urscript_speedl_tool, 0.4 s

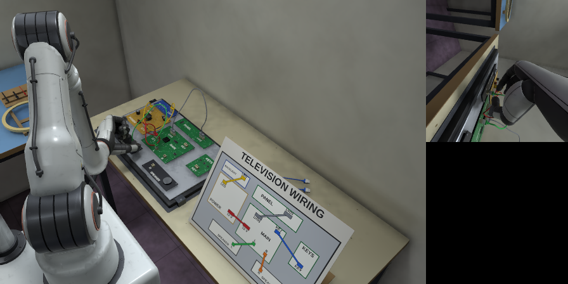R -280 902 1011, 65 50 57, -64 -5 77, 9, tips 24 45 155, 25 88 157, 9 63 101, -14 57 93, -30 55 84. Base. Camera 967, 0 67 74, 100 0 0

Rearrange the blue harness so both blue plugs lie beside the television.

speedl(in_tool([-0.013, 0.000, -0.073, 0.00, 0.00, 0.00]), a=5)
rq_move(243)
set_thumb([0.001, 0.003, -0.001])
set_index([0.001, -0.005, -0.001])
set_middle([0.000, -0.003, 0.006])
set_ring([0.000, 0.000, 0.003])
set_little([0.000, 0.000, 0.000])
set_base([0.000, 0.000, 0.000])
